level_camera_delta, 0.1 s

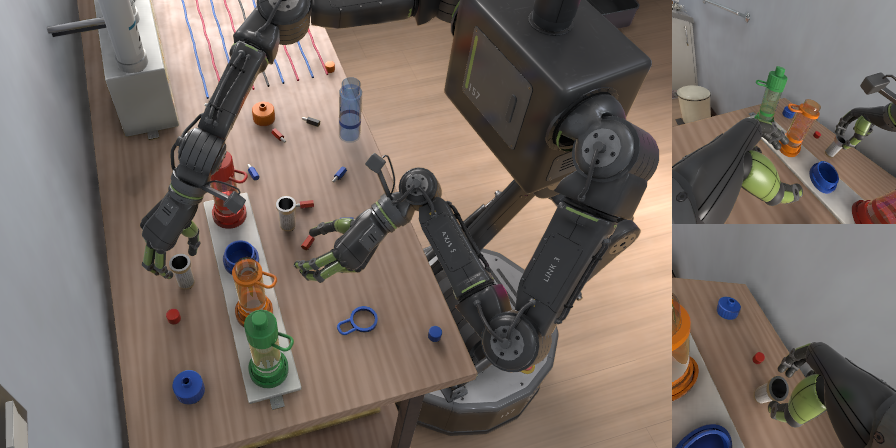R -279 1036 667, 0 100 0, -70 0 -71, 44, tips 15 18 124, 24 77 126, 6 77 125, -10 41 66, -22 39 60. L -42 1010 672, -80 56 21, 25 0 97, 62, tips 15 -9 125, 24 -85 125, 6 -85 125, -10 -40 66, -21 -39 60. Base. Camera 1120, 0 81 58, 100 0 0

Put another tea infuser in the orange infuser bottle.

R500506500500500500492t500504500i500494500m500495500r500499500l500500500 L500500500500500500499t500500500i500499500m500500500r500500500l501500499 B500500500
